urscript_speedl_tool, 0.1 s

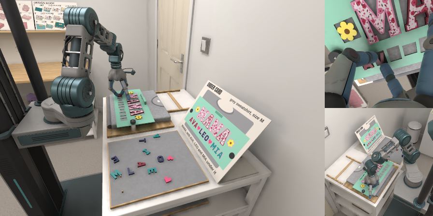R -259 434 959, 0 100 1, -75 0 -66, 14, tips 0 -16 158, 111 0 148, 0 16 158, -112 0 148. Base. Camera 507, 1 49 87, 100 -2 0

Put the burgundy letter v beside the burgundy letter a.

speedl(in_tool([-0.001, -0.004, 0.013, 0.00, 0.00, 0.00]), a=5)
rq_move(255)
set_thumb([0.000, 0.000, 0.000])
set_index([0.000, 0.000, 0.000])
set_middle([0.000, 0.000, 0.000])
set_ring([0.000, 0.000, 0.000])
set_base([0.000, 0.000, 0.00])
